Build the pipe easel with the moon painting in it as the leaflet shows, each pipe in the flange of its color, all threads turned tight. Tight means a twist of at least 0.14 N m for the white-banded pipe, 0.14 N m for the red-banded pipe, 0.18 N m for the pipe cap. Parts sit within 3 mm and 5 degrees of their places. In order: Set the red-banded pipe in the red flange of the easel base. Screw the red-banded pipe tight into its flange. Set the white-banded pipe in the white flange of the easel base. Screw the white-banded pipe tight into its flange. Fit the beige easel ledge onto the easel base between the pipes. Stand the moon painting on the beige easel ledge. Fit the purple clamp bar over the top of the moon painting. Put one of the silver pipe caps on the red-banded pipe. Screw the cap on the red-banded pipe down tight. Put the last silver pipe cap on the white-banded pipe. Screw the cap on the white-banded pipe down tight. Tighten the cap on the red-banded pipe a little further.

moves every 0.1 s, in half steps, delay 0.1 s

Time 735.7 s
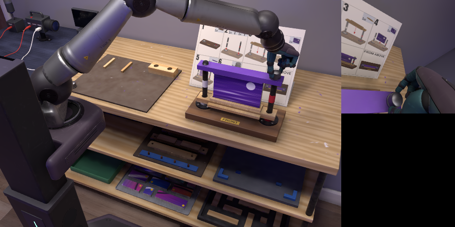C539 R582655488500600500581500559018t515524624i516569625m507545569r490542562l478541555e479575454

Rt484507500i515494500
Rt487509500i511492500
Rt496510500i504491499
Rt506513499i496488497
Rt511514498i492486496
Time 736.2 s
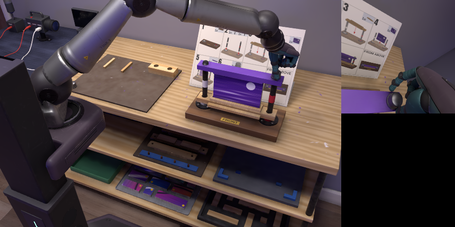C539 R583655487500600500581500559008t497531625i532562625m507545569r490542562l478541555e479575454

Rt513509499i494490497
Ri494491497
Rt513509499
Rt513510498i493491496
Rt514511497i493491496
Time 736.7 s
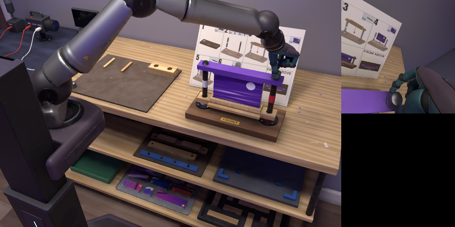C539 R583655487500600500581500559006t502531625i528560625m507545569r490542562l478541555e479575454

Ri493491496
Rt513514496i493490496
Rt511515496
Rt510516496i496488496
Rt504500499i497502499
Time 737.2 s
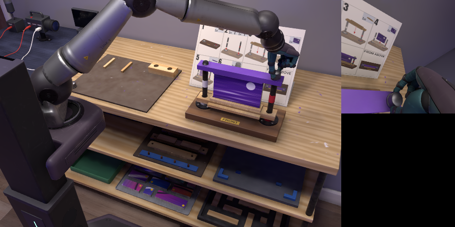C539 R583655487500600500581500559013t512526625i518565625m507545569r490542562l478541555e479575454

Rt502497499i498504500
Rt500496499i499505500
Rt496498500i503503500
Rt490501500i510500500
Rt485505500i515495500
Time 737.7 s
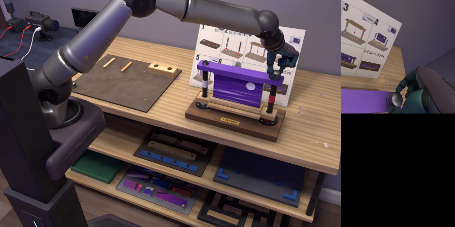C539 R583655488500600500581500559019t514523624i516570625m507545569r490542562l478541555e479575454

Rt485508500i514493500
Rt493509500i507492499
Rt503512499i499490498
Rt510514499i493487497
Rt511514498i492487496
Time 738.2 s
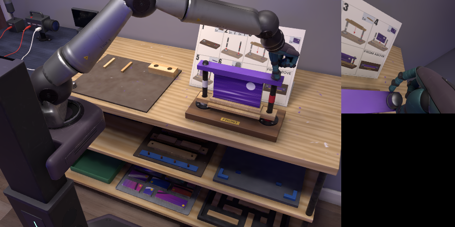C539 R583655487500600500581500559005t498532625i531561624m507545569r490542562l478541555e479575454

Rt512509499i494491497
Rt513509499
Ri494491497
Rt513510498i493491496
Rt514511497i493491496
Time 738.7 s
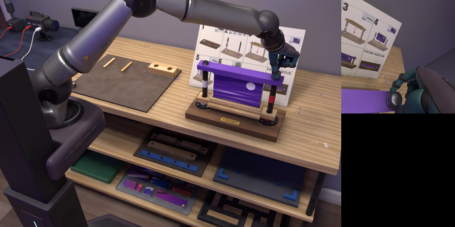C539 R583655487500600500581500559006t502531625i527560625m507545569r490542562l478541555e479575454

R496500499t514512496i493490495
Rt514514496i495489496
R496498499i496488496
hold
Rt503499500i498503500
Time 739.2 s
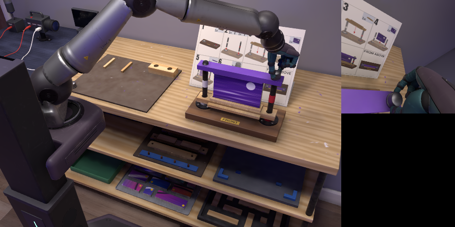C539 R583655487500600500581500559013t512527625i517565625m507545569r490542562l478541555e479575454

Rt502496499i499505500
Rt500496499i501505500
Rt494499500i507502500
Rt487503500i513497500
Rt484507500i515493500
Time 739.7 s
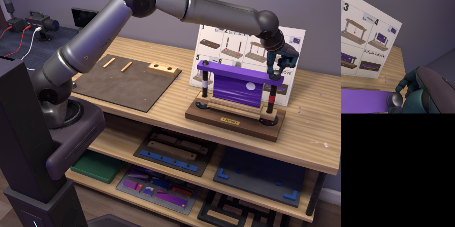C539 R582655488500600500581500559020t513523624i517570625m507545569r490542562l478541555e479575454

Rt489509500i510492500
Rt498510500i502491499
Rt507513499i495488497
Rt511514498i492486496
Rt512509499i494490497
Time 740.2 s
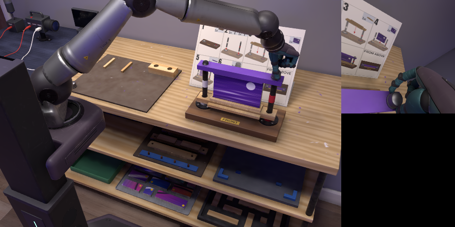C539 R583655487500600500581500559004t499533625i530559624m507545569r490542562l478541555e479575454

Rt512509499i494491497
Rt513509499
Rt513510498i493491496
Rt513511497i493491496
Rt514512496i493491495
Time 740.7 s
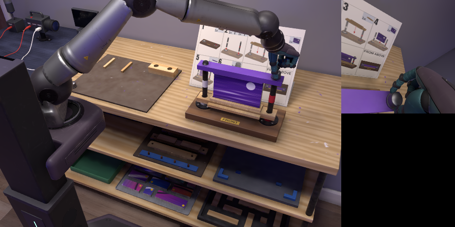C539 R583655487500600500581500559008t503530625i527561625m507545569r490542562l478541555e479575454

Rt513514496i494489495
Rt512515496i495488496
Ri497488496
Rt503500499i497502500
Rt501496499i499505500
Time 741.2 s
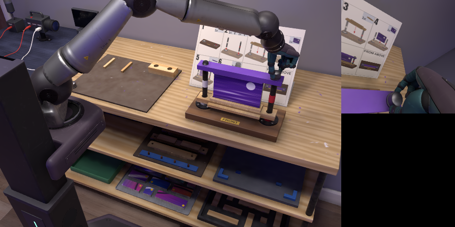C539 R583655487500600500581500559013t514527625i516565625m507545569r490542562l478541555e479575454

Ri500505500
R498498499t496498500i505503500
Rt489501500i511499500
Rt484506500i515494500
Rt486508500i513492500
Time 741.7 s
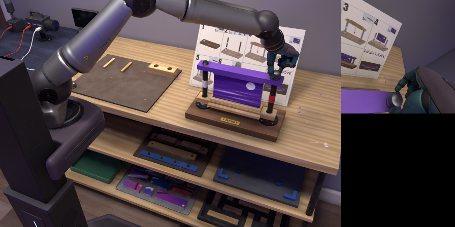C539 R583655488500600500581500559019t510523625i520570625m507545569r490542562l478541555e479575454

Rt494510500i505491499
Rt504512500i497489498
Rt511514499i493487497
Rt513510499
Ri494491497
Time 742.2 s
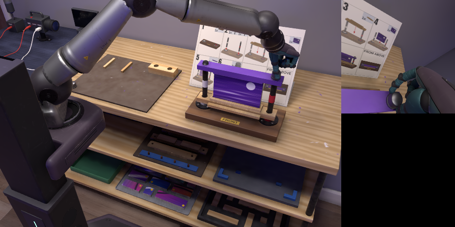C539 R583655487500600500581500559003t499533625i530559625m507545569r490542562l478541555e479576454

Rt513509499
Rt513510498i493491496
Rt513511497i493491495
Rt514512496i493491495
Rt514513496i494490495
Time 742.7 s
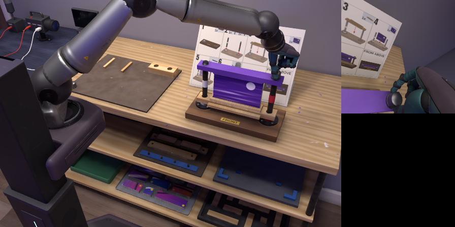C539 R583655487500600500581500559009t504530625i525562625m507545569r490542562l478541555e479576454

Ri495489496
Rt511515496i496488496
Rt505500499i496502500
Rt503498499i498504500
Rt501496499i499506500
